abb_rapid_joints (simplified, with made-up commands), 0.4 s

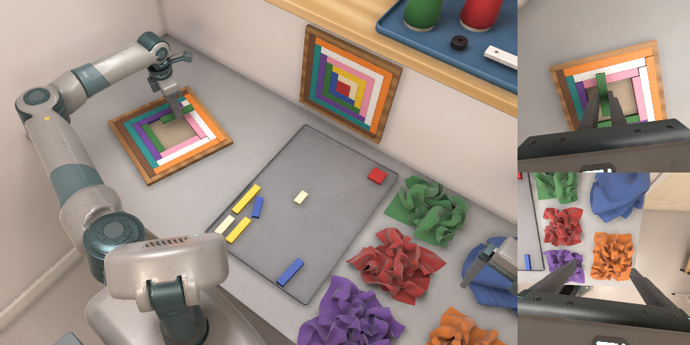R joints 109 58 -86 112 -73 104 -124, 520 -333 282, 0 0 -100, 0 -100 0, 128. L joints 79 82 -84 83 91 -80 -17, 526 676 66, 9 -3 -100, -31 -95 0, 21. Torso joints 630. Camera -31 -240 1172, 42 41 -81, 70 -72 -1
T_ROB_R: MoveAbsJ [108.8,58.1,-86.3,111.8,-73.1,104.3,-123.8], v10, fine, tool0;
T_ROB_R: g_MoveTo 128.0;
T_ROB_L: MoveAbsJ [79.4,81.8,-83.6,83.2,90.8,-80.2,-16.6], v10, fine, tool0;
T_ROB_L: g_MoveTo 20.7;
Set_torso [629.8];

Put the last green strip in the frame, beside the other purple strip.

T_ROB_R: MoveAbsJ [108.8,58.0,-86.3,111.7,-73.1,104.3,-123.8], v10, fine, tool0;
T_ROB_L: MoveAbsJ [76.7,84.3,-83.7,79.4,91.8,-77.0,-17.7], v150, fine, tool0;
T_ROB_L: g_MoveTo 0.0;
